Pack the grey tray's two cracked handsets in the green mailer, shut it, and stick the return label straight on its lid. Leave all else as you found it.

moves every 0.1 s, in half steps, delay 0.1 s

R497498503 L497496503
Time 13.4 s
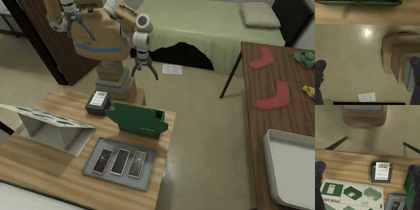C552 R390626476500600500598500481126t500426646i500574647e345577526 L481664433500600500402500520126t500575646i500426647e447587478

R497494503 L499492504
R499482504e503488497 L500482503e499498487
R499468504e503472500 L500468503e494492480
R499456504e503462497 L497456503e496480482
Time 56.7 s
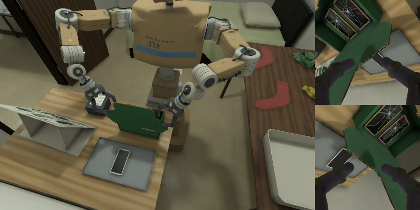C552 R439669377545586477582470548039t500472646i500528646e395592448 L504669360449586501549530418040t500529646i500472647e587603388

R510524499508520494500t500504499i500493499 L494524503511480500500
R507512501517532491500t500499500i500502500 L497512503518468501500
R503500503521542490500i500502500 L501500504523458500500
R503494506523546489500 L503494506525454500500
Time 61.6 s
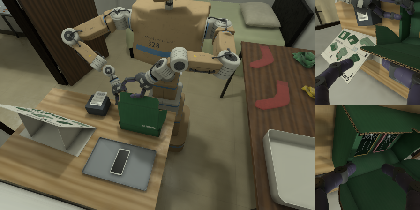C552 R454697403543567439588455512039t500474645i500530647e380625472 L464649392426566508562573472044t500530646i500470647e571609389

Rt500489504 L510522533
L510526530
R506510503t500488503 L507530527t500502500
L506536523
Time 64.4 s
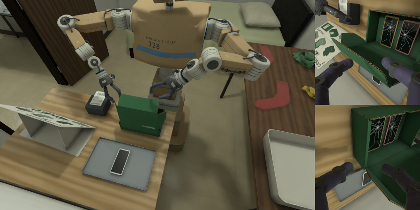C552 R436685409545576453577440476043t500470646i500530647e375612485 L503653385431573505573568505044t500531646i500470647e606610391

R458474494540526480500 L588510452525470486500
R465474479540526480500 L565520455523472486500
R476470459538526479500 L540532457520474489500
R490468436537526480500 L508552460518478490500
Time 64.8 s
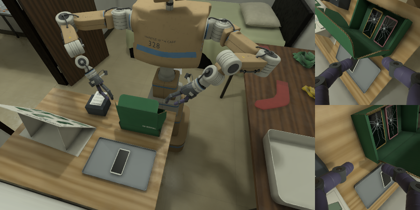C552 R427680406549580466559441445043t500470646i500530647e377608479 L519657375437578504574558533044t500531646i500470647e612610393

R500466421535526482500 L483564466516480493500
R506472426530522484500 L474558475511484494500
R507478448521516490500 L480542483507490496500
R506486475510508496500 L489520494
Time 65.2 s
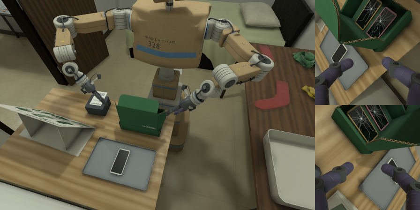C552 R427674391555580477541450423043t500470646i500530647e383605461 L516669367440580506572550549044t500531646i500470647e604615391

L497504503499498499500
hold
hold
R525492491501500501500i500499500 L484496501503498497500t500498500i500502500
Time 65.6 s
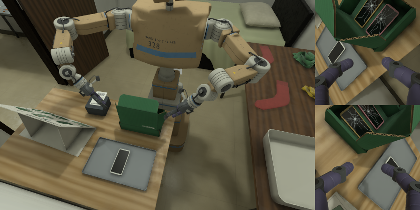C552 R428673389555580478539452421043t500470646i500530647e384605460 L515671367441581505571549550044t500531646i500470647e604615391

R551488480506502503500t500504499i500493498 L466496503506498497500t500495499i500507499
R561486476507504504500t500501500i500499500 L458496503507496496500t500499500i500502500
R561486479506502503500t500504500i500495499 L456494504506496494500
R554488483t500499501i500502501e527488465 L458494509t500501500i500498500
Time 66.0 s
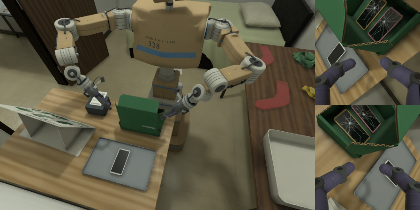C552 R437672385553582480538456419038t500472646i500526646e389603452 L508671367443582507572545553038t500528646i500474647e593613388

R548492489501502501500e523490472 L460496511501498499500
R545494491 L462498513e463492497
R541496496497500500500 L468498516499500501500e472492497
R531500511493498499500 L482498524494502506500e496508499
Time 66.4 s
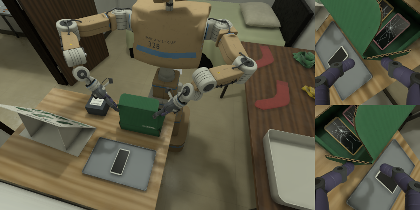C552 R447670382552583481538457418041t500470647i500527647e393602448 L500670369445583508572543554041t500530646i500472647e586612388

R518504530489496497500t500502499 L499504533492504509500t500498500
R513510538480492494500 L507508538484506513500
R511514542476490493500t500503499 L511514542480508517500t500497500
R511520542473488493500 L513520544479512521500
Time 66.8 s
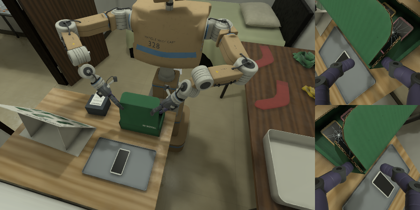C552 R450672387555579474541448425041t500471646i500528647e386606456 L499672375440580503571552548041t500530646i500472647e595618389

R511522542470486493500 L513524544479516521500
R511524540470484493500 L511526540477516520500
R510528538472482492500 L513528538477518520500
R509532537473480493500t500501501 L511530537479520518500
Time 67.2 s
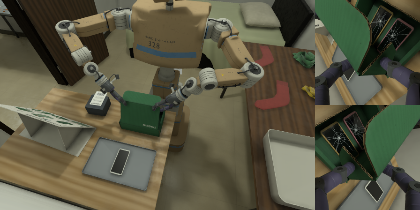C552 R453677395562570465545432443039t500472645i500528647e380614467 L501677383429570497567568530040t500528646i500471647e606628394

R507534533473480496500t500500501 L510534533479520518500
R506534528475480497500 L510534527479522516500i500501500
R507534524477480497500 L510532524482520513500
R504522516484486499500t500499500i500499499 L506522514489512509500t500501500
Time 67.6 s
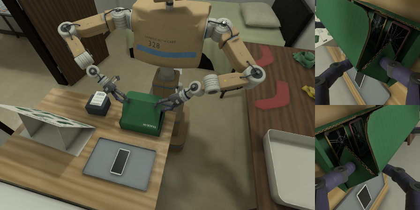C552 R454684402569561462550421464040t500473646i500529647e379620474 L503684390421562499561579508040t500528646i500471647e613636399

Ri500498499 L503508506496504504500
hold
hold
hold
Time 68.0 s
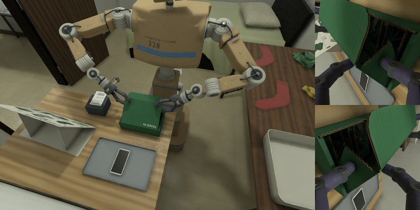C552 R454686403571559462551420470040t500472646i500529646e379620474 L503686391420559500559580503040t500529646i500472647e614637400

R487480516504502499500t500498501i500499500 L500498503500502500500t500502500i500499500
R473464533508506497500t500497501 L499498504500504497500
R483462551523512494500t500498500i500501500 L499496501499504487500t500502500
R500466562537516491500t500500499 L503496497497504477500
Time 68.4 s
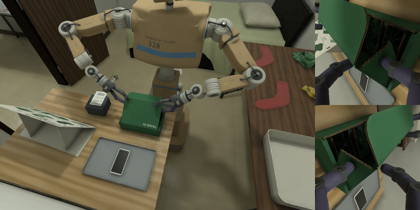C552 R451682407571560463549421464042t500470647i500528646e377617481 L503686391421561501561579503044t500530646i500470647e612635399

R514472562544520490500 L504496493497504472500
R526476559545522489500 L504496490497504469500
R552484544538520490500 L504496490497504469500t500498500i500505499
R581492524527518493500 L506496492496504470500t500494499i500510498e445452473
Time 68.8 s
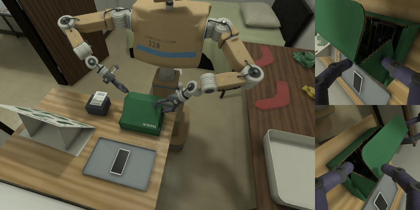C552 R454677420570565472535433435043t500470646i500529646e376615484 L504686389435576502576565499045t500531646i500469647e602627392

R600502501511516497500e517510424 L506498494496502476500
R606506484499512499500e530518405 L504500496497502483500t500502500i500501500
R607508477493510501500e541528397 L504498496497502486500t500504501
R605510477493510501500 L504498496497502486500i500497501
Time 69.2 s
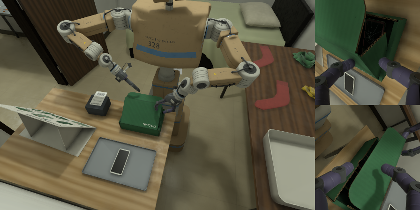C552 R475678419569566469527437427043t500470646i500529646e382619465 L505686387447585502585553496040t500528645i500472646e595621389

R586512481493510501500 L500498497499500487500
R568516486493508501500 L501498499499500490500
R538524493493508501500
R514530497494508503500
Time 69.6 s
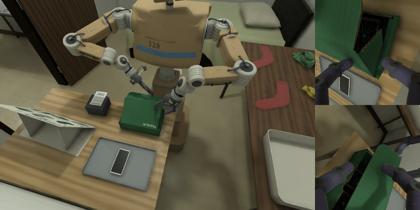C552 R492682415566565461522434428043t500470646i500529646e392627452 L505686386454589501589546495045t500530646i500469647e590618388

R501532499494508503500 Li500502500
R501532496493508501500
R500534492492510500500 L501500504
R500532489490510501500 L501500504500502500500i500502499
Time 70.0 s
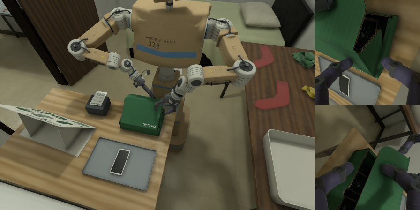C552 R492689414563564455519432430044t500470646i500530646e393635455 L505686386454589501589546495044t500530646i500470647e590618388

R499530484490512501500 L501500504497502500500
R497528480490512501500 L500502503
R494526477492508500500 L501504504499502501500i500499500
R494522477494504500500i500499501 L503504506499504501500
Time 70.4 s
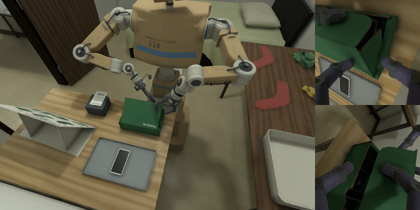C552 R492695410558561446515427433043t500470646i500530646e394643459 L505687387454589500589546494042t500530646i500471646e591619389

R497514486 L503502506
hold
Ri500502501
Li500501500
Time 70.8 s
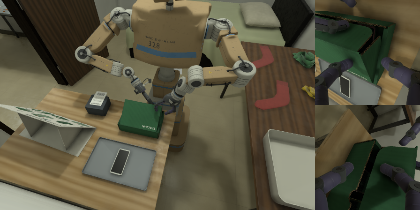C552 R491698408558560445514426434041t500470646i500527646e395645459 L505688387454589500588546492044t500530646i500470646e591619389

R499500499500502500500i500503501 L500498500499500501500
R494508492497502500500 L497504494497502503500
R491516486496504499500 L494510492494504503500i500502501
R493522493496502499500i500503500e503510506 L497516497493508504500
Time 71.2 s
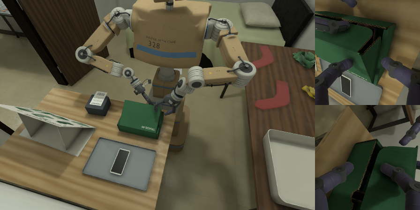C552 R490700406557558443513424436042t500470646i500528647e395646461 L504689386452588499587548489044t500530646i500470647e591621389

R497522500 L500520506493510504500i500502500
R501520507i500503500 L504522510492510503500
R503518508500502500500 L506524511493510501500i500503500
R501510507 L506524514i500504500
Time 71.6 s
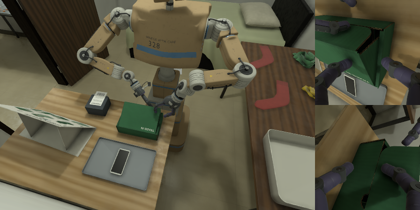C552 R490705407557558442512424436043t500470646i500530646e396649462 L505692385448585497584551481047t500530646i500466646e594623390

R500502503 Li500506501
Ri500502501 L501518516500504494500i500508501
Li500510501
Li500511501
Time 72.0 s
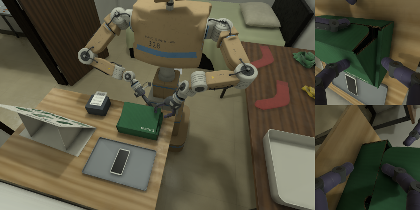C552 R490705407557558442512424437044t500470646i500530647e396649463 L505692385447585497584552482048t500530646i500465646e595624390

R499500496 Li500512501
R499500493 Li500513501
R496500490 Li500513500
R494500489 Li500514500
Li500514500
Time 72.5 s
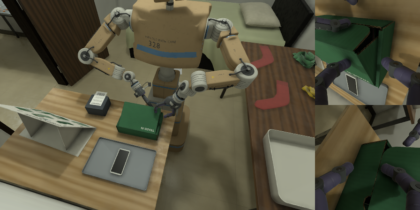C552 R490705406558557442512423437042t500470646i500529646e396649462 L505692385447585496584552482047t500530646i500466647e595624390

Li500515500
Ri500504501 Li500516499
L501520516i500516499
Li500517499
Ri500505502 Li500517498
R494500492 L501518516i500517498
R496498490i500506502 L501516516i500518498
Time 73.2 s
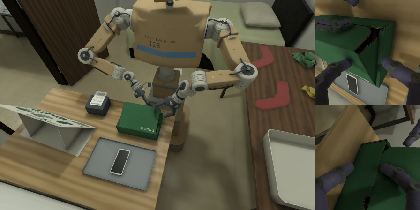C552 R490704406558557442513423437042t500470646i500528646e396649462 L505691386446584497583552482046t500530646i500468647e595624390

R494496489 L503514514i500518498
R494496489 L504514516
R494496489 L504512516i500518497
R494496489i500510502 L504510516
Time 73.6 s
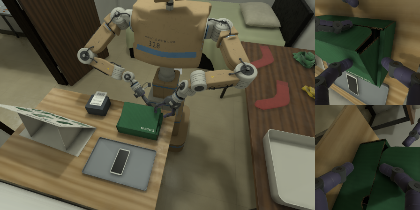C552 R490704405558557442513424437039t500470646i500526646e396648462 L504691386447585497584552482044t500530646i500469647e595624390

hold
Ri500512502
Ri500513501 L507512516
Ri500514501
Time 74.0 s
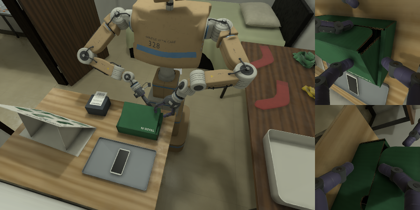C552 R490704405558558443513424437039t500470646i500525646e396648461 L504691386448585496584551482043t500530646i500470647e594624390

Ri500515501 Li500516496
R494496492i500516502 L507510516
R494494492 L506508514
Ri500517502 L507506513
R496492493i500516502 L504500510
Ri500509501 L501492504i500505498
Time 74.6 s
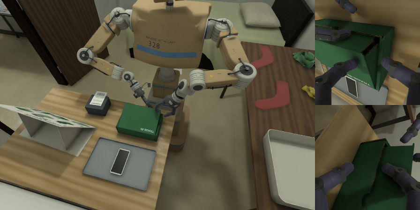C552 R489704404557558442513424436049t500470646i500535647e396648461 L505691387449586498585550481032t500530646i500481645e594623390

R500494500i500506500 L501494501i500501500
Ri500502500 L501496501i500497501
R501496501i500499500 Li500494502
Ri500497500 Li500490502
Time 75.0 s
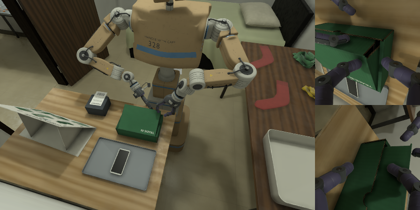C552 R489703404557558442512424436053t500470646i500539648e396647461 L505691387450586498585549480031t500530646i500482644e593623389

Ri500495499 Li500490502
Ri500494499 Li500492501
Ri500494499
R503498506i500495499 L500498500
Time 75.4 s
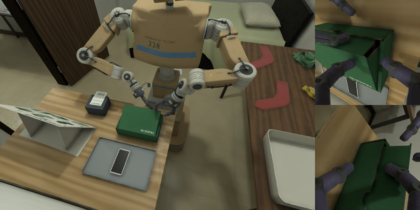C552 R489703404557558442512424436047t500470646i500534647e396647461 L505691387450586498585549480041t500530646i500472646e593623389

R506496517 L499508493497500500500
R506494531i500498500 L497522489497502500500
R494490540 L499530490494506500500
R477484540 L501532496492510500500
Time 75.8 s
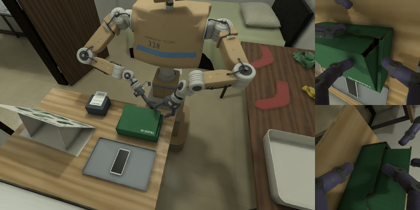C552 R490702408557558442512424436043t500470646i500530646e394648464 L504694385450586497585549478044t500530646i500470646e592625390

R465480538 L501534501490510501500
R460480534 L501534504490510501500i500502500
R465482527 L501526504492510500500
R473488518 L503518503493508499500i500503500
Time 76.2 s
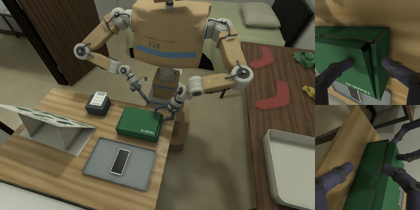C552 R482698415557558442512424436043t500470646i500530647e387644473 L504701385449586496582547468045t500530646i500469647e593629391

R479492513 L503516503494506500500
R484492510 L503514503494504500500
R492494506 L501506501497502500500
Li500504500
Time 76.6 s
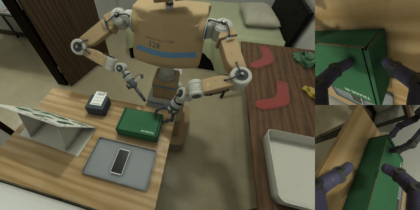C552 R477697418557558442512424436043t500470646i500530647e385641476 L504704385449586494581546463044t500530646i500469647e593631391

hold
R501498501
R500496503t500505500i500495500 L501494501
R496488504t500510500e494486497 L501466501
R487482510497502500500t500504500i500495500 L500438500
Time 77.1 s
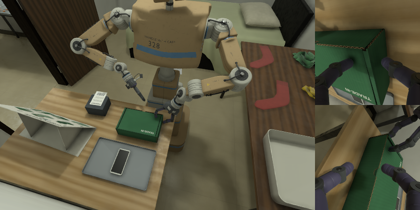C552 R477697418557558442512424436038t500473646i500527647e384640477 L504704385449586495581546463042t500530646i500471647e593629391

R458488523494508500500t500504500i500495500 L500442500501500501500i500499500e503464492
R428496538492512500500t500502500i500495500 L500460500504500504500e506474494
R412500545489512500500t500502500i500498500 L499472499506498506500i500498500
R408500547486514500500t500506498i500491497 L500474494507498504500
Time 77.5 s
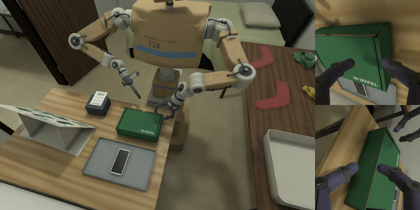C552 R466695423554555436508421439026t500479646i500522646e379634492 L504693385447585496580548464042t500530646i500472647e595623390

R411502544487514501500t500502500i500496499 L500478494507500504500
R408504544487514501500t500506498i500490497 L500478494506500506500
R408502544487514501500t500498501i500503501 L501478496506500506500
R411502544487514501500t500497501i500504502 L500478497504498504500
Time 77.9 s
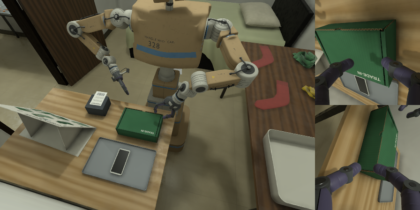C552 R443695433546549426503416446014t500483644i500514644e377623507 L503688384444583500578553467043t500530646i500471647e596622390

R411502547487514501500 L501478496504498504500
R412502545489516500500 L501478496506500506500
R411502544489516500500 L501478496506500506500
R412502543486514500500 L500478497506500506500
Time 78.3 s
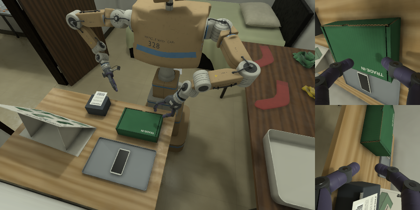C552 R425696441538543418498412452023t500480646i500519647e377616513 L503684383441581502577556470043t500530646i500471647e598621390

R411502544487514501500 L500478497506498506500
R415502543489514500500 L500478497504498504500
R429502534490512501500 L501480499504500504500
R452500526492510500500 L501486499
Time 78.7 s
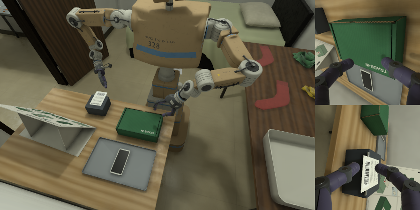C552 R406697450530536412494408460023t500480646i500519647e378617514 L502680382439579504575560473043t500530646i500471647e599620390

R476498513
L503496500
hold
hold
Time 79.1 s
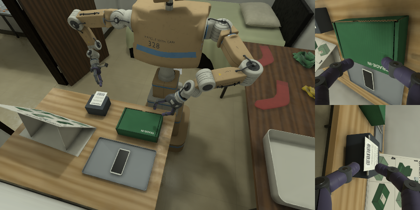C552 R401697452528534410493407463023t500480646i500519647e378619514 L502679381438578505575561473043t500530646i500471647e599619390

hold
hold
R511506477
R518514453499502501500
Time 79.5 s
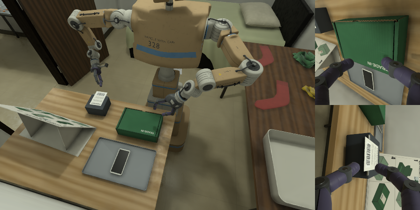C552 R402697451527534410493407463023t500480646i500519647e378620513 L502679381438578505575561473043t500530646i500471647e599619390

R517516452
R514512463501500501500
R513510467
R511508472
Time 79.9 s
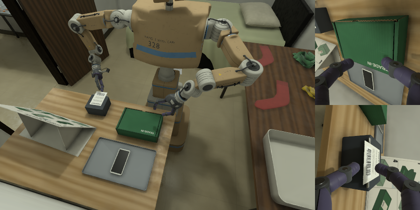C552 R405701441527534410493407464023t500480646i500519647e378624511 L502679381438578505575561473043t500530646i500471647e599619390

R507504484
R503498494
hold
hold
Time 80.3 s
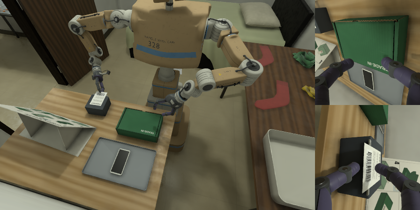C552 R405702439527534410493407463023t500480646i500519647e378625510 L502679381438578505575561473043t500530646i500471647e599619390

Rt500504500i500495500
R503496503
Rt500504500i500495500
Rt500504500i500495500
Rt500504500i500495500
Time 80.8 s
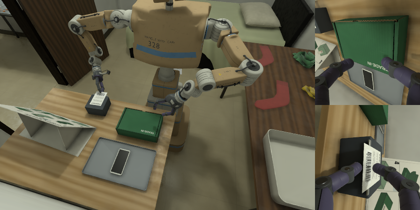C552 R406702439527534410493407463014t500484646i500515647e378625510 L502679381438578505575561473043t500530646i500471647e599619390

Rt500504500i500495500
Rt500504500i500495500
Rt500504500i500495500
Rt500504500i500495500
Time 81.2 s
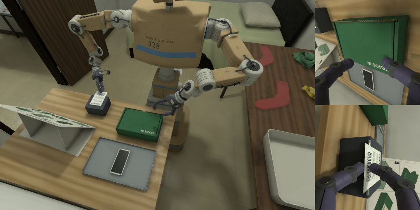C552 R406702439527534410493407463003t500489646i500509647e378625510 L502679381438578505575561473043t500530646i500471647e599619390

Rt500504500
Rt500501500i500498499
Ri500497498
hold
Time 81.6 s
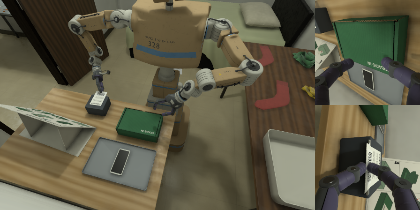C552 R406702439527534410493407463000t500491646i500507647e378625510 L502679381438578505575561473043t500530646i500471647e599619390

Ri500498499
R503488506
R504470516
R511458520
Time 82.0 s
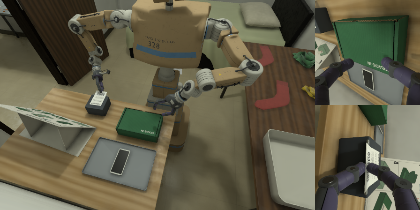C552 R406699440527534410493407463000t500491646i500506646e378622511 L502679381438578505575561473043t500530646i500471647e599619390

R523454514497500500500
R542462489494500500500
R566472459490502501500
R583482442486502503500e501554467
